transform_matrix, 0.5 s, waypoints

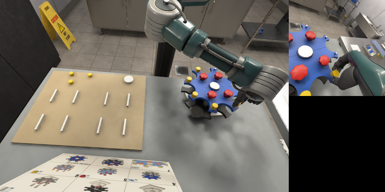R 569 74 159, -1 0 -100, -45 89 1, 14, tips 15 30 124, 23 58 125, 6 60 125, -10 43 56, -22 41 51. Base. Camera 808 -357 611, -58 13 -81, 17 98 4
matrix: -0.893 -0.449 -0.009 0.569 -0.449 0.893 0.004 0.074 0.006 0.008 -1.000 0.159; gripper: 0.014; thumb: 0.015 0.030 0.124; index: 0.023 0.058 0.125; middle: 0.006 0.060 0.125; ring: -0.010 0.043 0.056; little: -0.022 0.041 0.051
base: 0.000 0.000 0.000

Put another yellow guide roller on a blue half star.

matrix: -0.893 -0.450 -0.008 0.570 -0.450 0.893 0.004 0.074 0.005 0.007 -1.000 0.148; gripper: 0.000; thumb: 0.017 0.045 0.120; index: 0.022 0.051 0.123; middle: 0.006 0.054 0.122; little: -0.021 0.041 0.052
